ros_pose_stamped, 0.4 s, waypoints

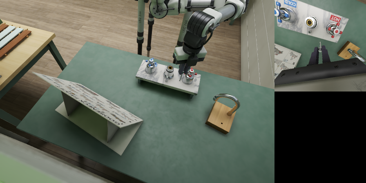R 606 213 205, 1 1 -100, -49 87 0, 12. Base. Camera 1085 178 719, -51 -19 -84, -35 94 0
pose: {position: {x: 0.6063, y: 0.2127, z: 0.2047}, orientation: {x: -0.255, y: 0.967, z: 0.001, w: 0.007}}
gripper: {position: 0.0123}
base: {forward: 0.0000, left: 0.0000, turn_left: 0.000}

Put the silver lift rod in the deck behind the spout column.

pose: {position: {x: 0.5845, y: 0.1548, z: 0.1862}, orientation: {x: -0.212, y: 0.977, z: -0.001, w: 0.003}}
gripper: {position: 0.0000}
base: {forward: 0.0006, left: 0.0000, turn_left: 0.000}
